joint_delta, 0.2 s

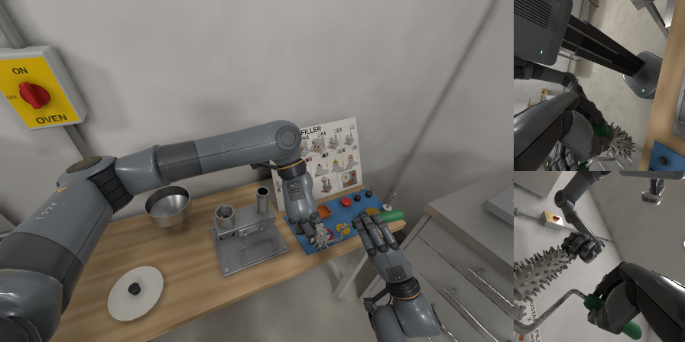R joints -14 8 -7 96 -28 61 7, 510 -169 227, 93 35 15, -30 42 86, 19, tips 17 25 123, 25 60 125, 6 60 125, -14 61 121. L joints 67 44 -56 105 112 -81 -110, 482 -33 234, 24 -43 -87, 97 19 18, 21, tips 17 -28 123, 25 -66 125, 6 -65 124, -13 -42 57. Torso joints 705. Base. Camera 134 17 670, 75 17 -64, 21 -98 0

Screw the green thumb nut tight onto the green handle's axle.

R500500500501501499502485t504534487i499483494m500490495r499496498 L508496495500493483486499t500501500i500499500m500499500r500501501 B500500500
